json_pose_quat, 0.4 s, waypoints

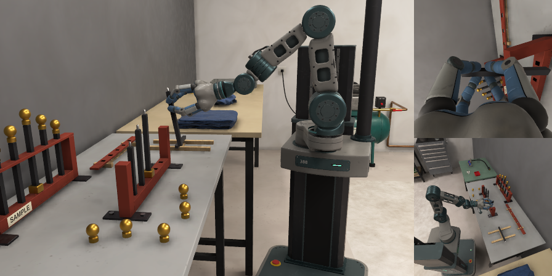R 323 -445 230, 22 -94 -27, 79 33 -52, 17, tips 0 -19 155, 19 0 156, 0 18 157, -18 0 156. Base. Camera 1462 195 452, -88 -40 -26, -40 91 -3
{"arm": {"position": [0.323, -0.445, 0.230], "rotation": [0.347, 0.300, 0.739, -0.493], "gripper": 0.017, "thumb": [0.000, -0.019, 0.155], "index": [0.019, 0.000, 0.156], "middle": [0.000, 0.018, 0.157], "ring": [-0.018, 0.000, 0.156]}, "base": [0.000, 0.000, 0.000]}

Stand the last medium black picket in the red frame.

{"arm": {"position": [0.408, -0.415, 0.231], "rotation": [0.354, 0.192, 0.693, -0.598], "gripper": 0.003, "thumb": [0.000, 0.003, 0.142], "index": [-0.020, 0.001, 0.127], "middle": [0.001, -0.021, 0.126], "ring": [0.019, 0.001, 0.129]}}
